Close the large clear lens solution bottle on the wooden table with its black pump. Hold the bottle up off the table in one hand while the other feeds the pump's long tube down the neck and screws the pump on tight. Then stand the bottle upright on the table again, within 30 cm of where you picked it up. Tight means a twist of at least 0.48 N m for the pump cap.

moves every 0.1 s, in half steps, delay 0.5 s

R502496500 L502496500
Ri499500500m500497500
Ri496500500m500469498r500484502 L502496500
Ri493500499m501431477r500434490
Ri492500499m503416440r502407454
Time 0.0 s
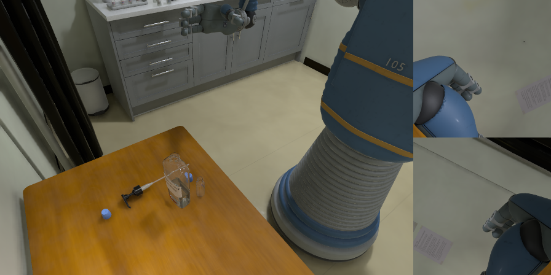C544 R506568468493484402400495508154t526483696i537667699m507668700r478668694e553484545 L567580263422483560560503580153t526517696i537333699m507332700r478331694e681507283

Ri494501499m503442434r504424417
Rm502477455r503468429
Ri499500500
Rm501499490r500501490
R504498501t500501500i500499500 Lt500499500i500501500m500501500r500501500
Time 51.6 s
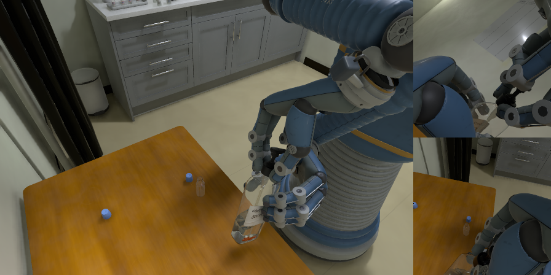C544 R536599332480592467460524589020t527550698i542595699m511597699r481569590e553537429 L534617327411501454455522587039t526460698i537395699m507396699r478397694e609539344

hold
hold
hold
hold
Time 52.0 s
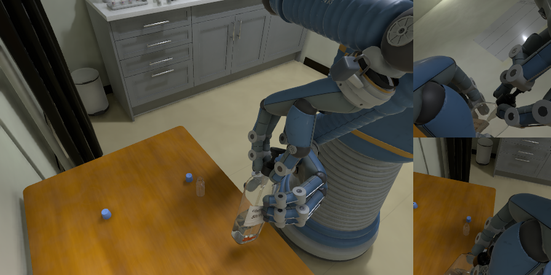C544 R536599332480592467460524589020t527550698i542595699m511597699r481569590e553537429 L534617327411501454455522587039t526460698i537395699m507396699r478397694e609539344

hold
hold
hold
hold
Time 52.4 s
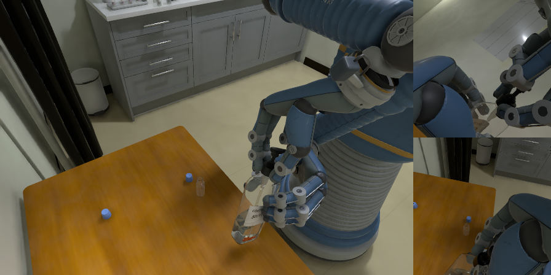C544 R536599332480592467460524589020t527550698i542595699m511597699r481569590e553537429 L534617327411501454455522587039t526460698i537395699m507396699r478397694e609539344

hold
hold
hold
hold
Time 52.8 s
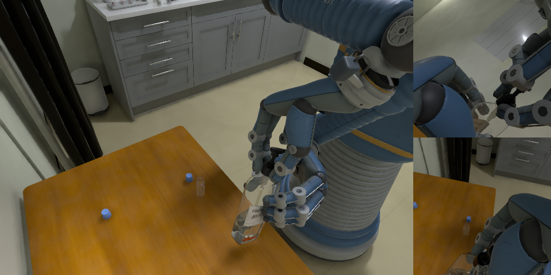C544 R536599332480592467460524589020t527550698i542595699m511597699r481569590e553537429 L534617327411501454455522587039t526460698i537395699m507396699r478397694e609539344

hold
hold
hold
hold
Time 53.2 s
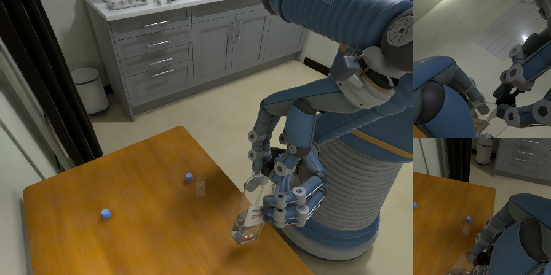C544 R536599332480592467460524589020t527550698i542595699m511597699r481569590e553537429 L534617327411501454455522587039t526460698i537395699m507396699r478397694e609539344

hold
hold
hold
hold
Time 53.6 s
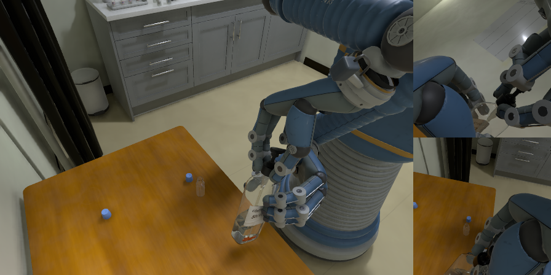C544 R536599332480592467460524589020t527550698i542595699m511597699r481569590e553537429 L534617327411501454455522587039t526460698i537395699m507396699r478397694e609539344

hold
hold
hold
hold
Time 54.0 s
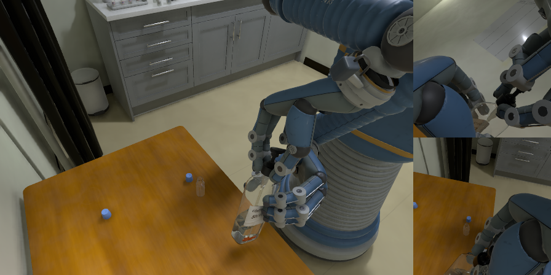C544 R536599332480592467460524589020t527550698i542595699m511597699r481569590e553537429 L534617327411501454455522587039t526460698i537395699m507396699r478397694e609539344

hold
hold
Lt503476494i499513497m500506498
hold
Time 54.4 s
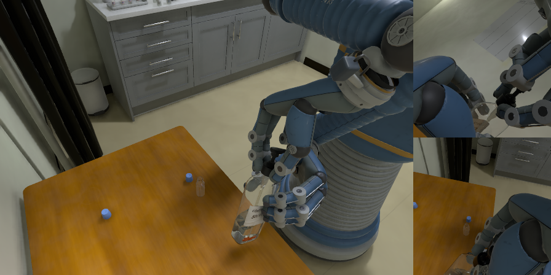C544 R536599332480592467460524589020t527550698i542595699m511597699r481569590e553537429 L534617327411501454455522587039t526460698i537395699m507396699r478397694e609539344

hold
hold
hold
hold
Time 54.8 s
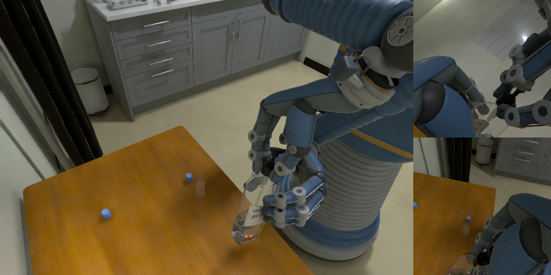C544 R536599332480592467460524589020t527550698i542595699m511597699r481569590e553537429 L534617327411501454455522587039t526460698i537395699m507395699r478397694e609539344

hold
hold
hold
hold
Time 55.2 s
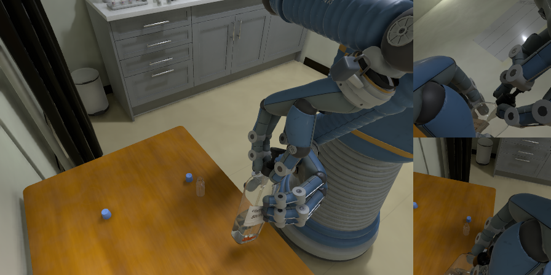C544 R536599332480592467460524589020t527550698i542595699m511597699r481569590e553537429 L534616327411501454456523587039t526460698i536395699m507395699r478398694e609540345

hold
hold
hold
hold
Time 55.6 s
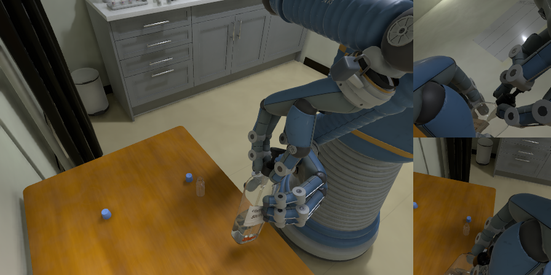C544 R536599332480592466460524589020t527550698i542595699m511597699r481569590e553537429 L534616327411501454456523587039t526460698i536395699m507395699r478398694e609540345

hold
hold
hold
hold
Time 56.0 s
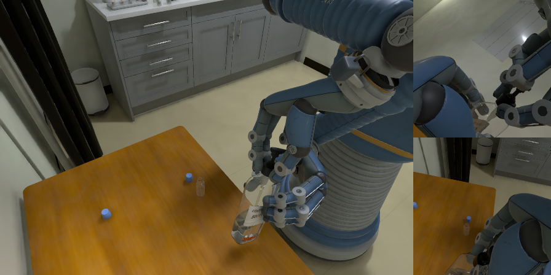C544 R536599332480592466460524589020t527550698i542595699m511597699r481569590e553537429 L534616327411501454456523587039t526460698i536395699m507395699r478398694e609540345

hold
hold
hold
hold
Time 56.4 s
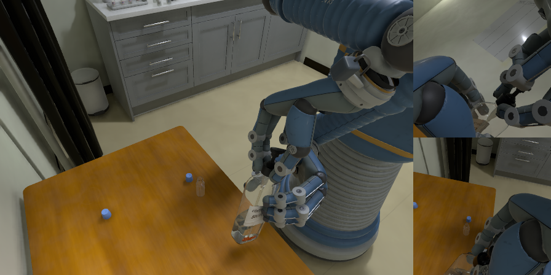C544 R536599332480592466460524589020t527550698i542595699m511597699r481569590e553537429 L534616327411501454456523587039t526460698i536395699m507395699r478398694e609540345

hold
hold
hold
hold
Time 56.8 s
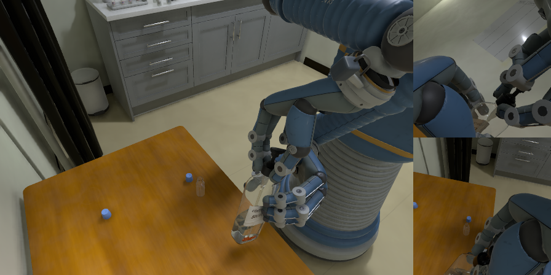C544 R536599332480592466460524589020t527550698i542595699m511597699r481569590e553537429 L534616327411501454456523587039t526460698i536395699m507395699r478398694e609540345

hold
hold
hold
hold
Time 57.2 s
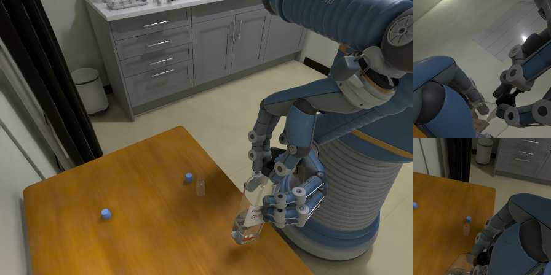C544 R536599332480592466460524589020t527550698i542595699m511597699r481569590e553537429 L534616327411501454456523587039t526460698i536395699m507395699r478398694e609540345

hold
hold
hold
Rt502519494i498491497m500490496
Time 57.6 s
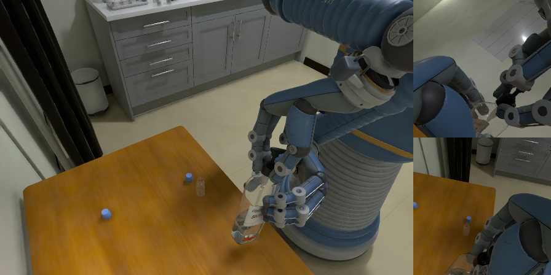C544 R536599332480592466460524589020t527550698i542595699m511597699r481569590e553537429 L534616327411501454456523587039t526460698i536395699m507395699r478398694e609540345

Rt501507498i499497499m500496498
Rt500499500i500501500m500501500
Rt500499500i500502500m500502500
Rt500498500i500503500m500503500
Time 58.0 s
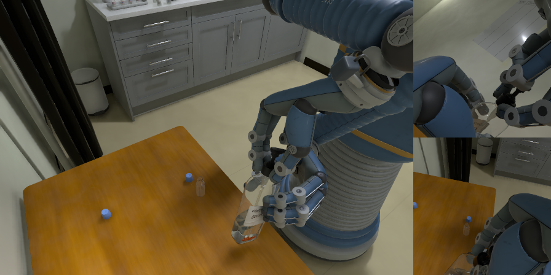C544 R536599332480592466460524589020t527550698i542595699m511597699r481569590e553537429 L534616327411501454456523587039t526460698i536395699m507395699r478398694e609540345

Rt500497500i500504500m500504500
Rt500490500i500514500m500512500r500497506
Rt500480499i500518500m500518500r501496510 L502496502
Rt500484500i500518500m500517500r501496511
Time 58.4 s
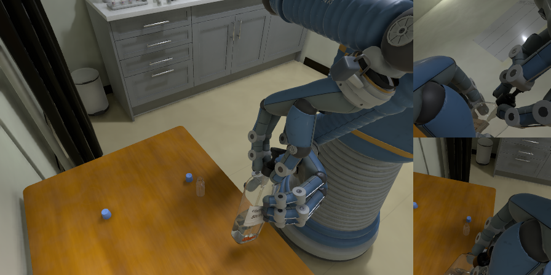C544 R536599332480592466461524589024t527548698i542596700m511598699r481569590e553537429 L534616327411501454456523587039t526460698i536394699m507395699r478398693e609540345

Rt500492500r500499509
hold
Rr500500503
hold
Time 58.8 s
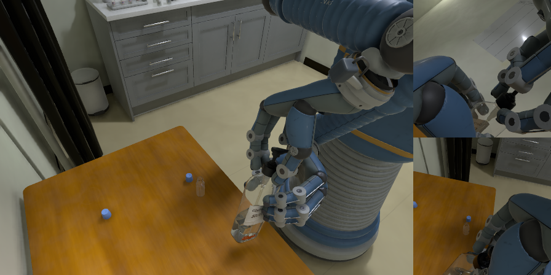C544 R536599332481592467460524589048t527537698i542610700m511611699r481566596e553537429 L534616327411501454455522587039t527460698i536394699m507396699r478398693e609539344

R502496502r500500501
hold
R501494504 L502496500498504498500
L504496501499508496500
